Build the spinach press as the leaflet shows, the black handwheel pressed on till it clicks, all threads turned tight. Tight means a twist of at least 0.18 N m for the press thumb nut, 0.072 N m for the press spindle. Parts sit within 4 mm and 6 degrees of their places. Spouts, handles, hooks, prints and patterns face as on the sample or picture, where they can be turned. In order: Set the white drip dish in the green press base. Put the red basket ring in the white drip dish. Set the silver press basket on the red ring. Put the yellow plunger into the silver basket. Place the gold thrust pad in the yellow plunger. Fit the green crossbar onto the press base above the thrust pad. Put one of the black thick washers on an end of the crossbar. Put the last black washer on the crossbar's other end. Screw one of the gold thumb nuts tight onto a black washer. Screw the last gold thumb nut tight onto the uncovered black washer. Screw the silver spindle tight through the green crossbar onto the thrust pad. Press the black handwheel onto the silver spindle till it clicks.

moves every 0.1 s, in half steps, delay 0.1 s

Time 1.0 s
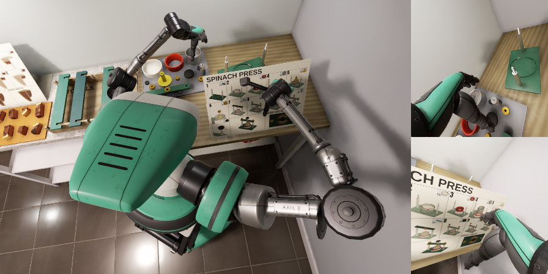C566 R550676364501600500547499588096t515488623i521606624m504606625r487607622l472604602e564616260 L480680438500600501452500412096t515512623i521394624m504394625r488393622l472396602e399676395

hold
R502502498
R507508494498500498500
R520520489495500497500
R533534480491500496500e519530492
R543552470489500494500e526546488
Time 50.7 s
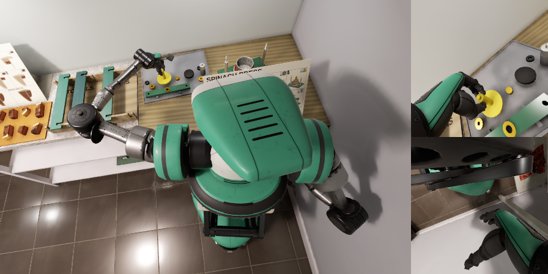C566 R580766302557544430480590540096t515488623i521606624m504606625r487607622l472604602e607704263 L430706435500600500506500400013t514468624i525441626m506440625r490460560l479461554e391650336

L571420503500510500500t505472489i496516494l500499498
L585430504500512500500r500499498
L593442506500512500500r499499498l500499499e531456544
L600452505498512500500
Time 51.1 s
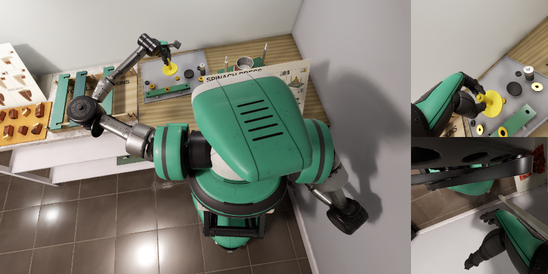C566 R580766302557544430480590540096t515488623i521606624m504606625r487607622l472604602e607704263 L446690436500600500499501400013t515468624i524440626m506440625r491459557l479460552e395643344

L601456506498510500500
L603460506500510500500r500498499l500499499
L603460506500512500500e550460547
L603460506500512500500e555458544
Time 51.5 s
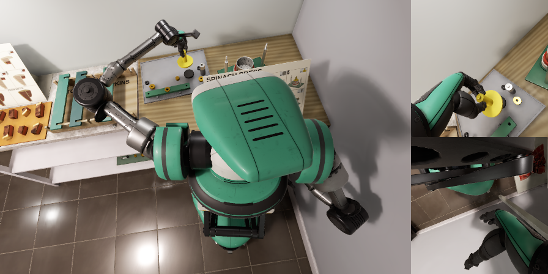C566 R580766302557544430480590540096t515488623i521606624m504606625r487607622l472604602e607704263 L467681437500600500491500400013t515468624i524440626m506440625r490458556l478459551e405634354

L604460504500512498500e560462543
L604462504500510498500
L604466504500510500500
L605472507500512500500
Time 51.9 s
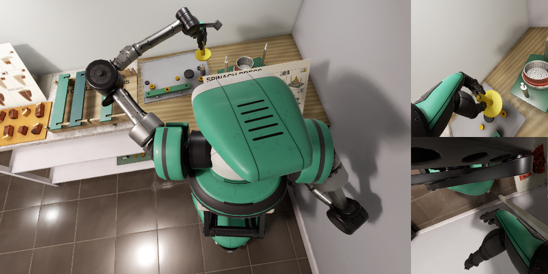C566 R580766302557544430480589540096t515488623i521606624m504606625r487607622l472604602e607704263 L489673439500600499483499401013t515468624i524440626m506440625r490457556l478459551e419627364

L607480507502512499500e575482539
L610488506502512499500e578482533
L608500505500510500500e583490532
L606516505500510500500e581502532
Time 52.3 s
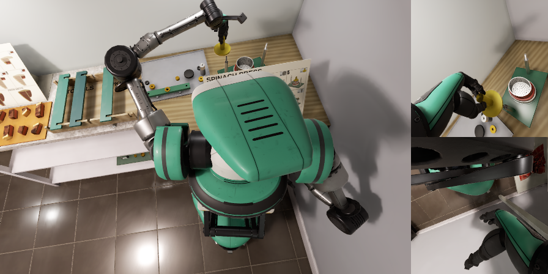C566 R580766302557544430480590540096t515488623i521606624m504606625r487607622l472604602e607704263 L509669440500600500475500403013t515468624i524440626m506440625r490457556l478459551e431624369

L595542506500510498500e569514529
L579566506500510498500e558522526
L554582505
L532582504
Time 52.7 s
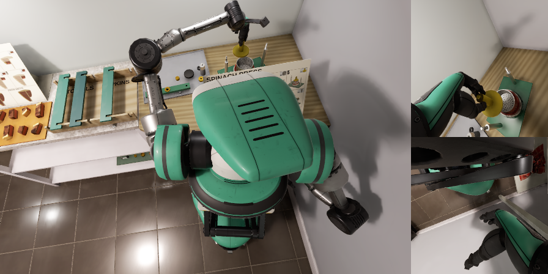C566 R580766302557544430480589540096t515488623i521606624m504606625r487607622l472604602e607704263 L531680441500600499468499405013t515468624i524440626m506440625r490457556l478459551e449628377

L514570501
L504550501
L500526500
L498510500
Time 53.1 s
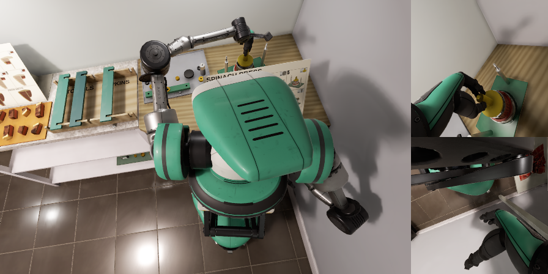C566 R580766302557544430480589540096t515488623i521606624m504606625r487607622l472604602e607704263 L534693442500600499468499405013t515468624i524440626m506440625r490457556l478459551e450633379

hold
hold
L498502501505500497500
L496504501507500496500
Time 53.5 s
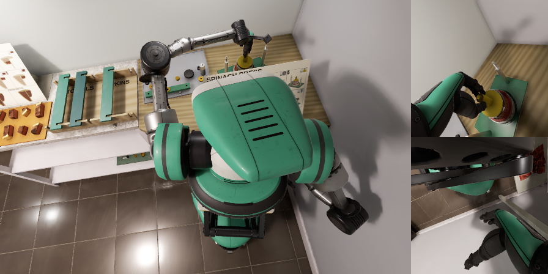C566 R580766302557544430480589540096t515488623i521606624m504606625r487607622l472604602e607704263 L534693442501600500468500405013t515468624i524440626m506440625r490457556l478459551e450633379

L496506499505500495500
L498508500
L502516500
L502522500e504502501
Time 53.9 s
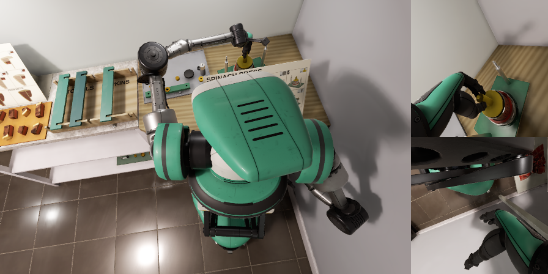C566 R580766302557544430480589540096t515488623i521606624m504606625r487607622l472604602e607704263 L533695442503600503468504405013t515468624i524440626m506440625r490457556l478459551e448634379

L500530500
L500538500
L500542500
L500542500
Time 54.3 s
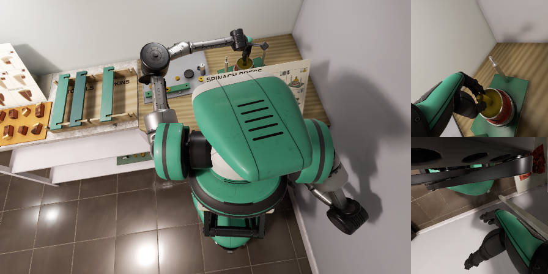C566 R580766302557544430480589540096t515488623i521606624m504606625r487607622l472604602e607704263 L533702442503600503467504406013t515468624i524440626m506440625r490457556l478459551e449636380

L500532500
L500522500t506472488i496517493
L500510500
hold
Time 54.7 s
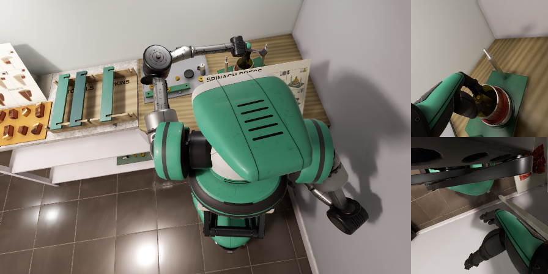C566 R580766302557544430480589540096t515488623i521606624m504606625r487607622l472604602e607704263 L533709442503600503467504406013t515468624i524440626m506440625r490457556l478459551e449639381

L500500500
Lt504473489
hold
hold
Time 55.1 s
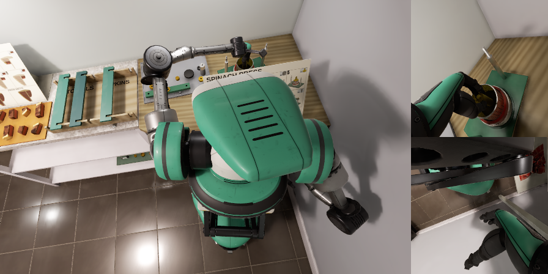C566 R580766302557544430480589540096t515488623i521606624m504606625r487607622l472604602e607704263 L533709442503600503467504406013t517468624i524439626m506440625r490457556l478459551e449639381

Lt501486496i499510497m500506498
L500498500t500499500i500501500m500501500
Lt500501500i500499500m500499500
L500498500t500501500i499498500m500498500
Lt500501499i499498499m500498499
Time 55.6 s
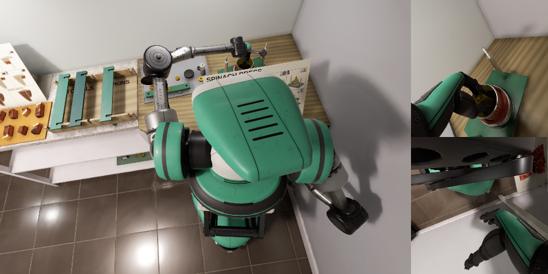C566 R580766302557544430480589540096t515488623i521606624m504606625r487607622l472604602e607704263 L533709442503600503467504406017t516470624i524437627m506439625r490457556l478459551e449639381

Lt500502500i499497500m500497500
Lt500508500i500490499m500491500r500502504l500500502
Lt499508500i500492499l500501503
Lt499505500i500495499r500502507l501502506
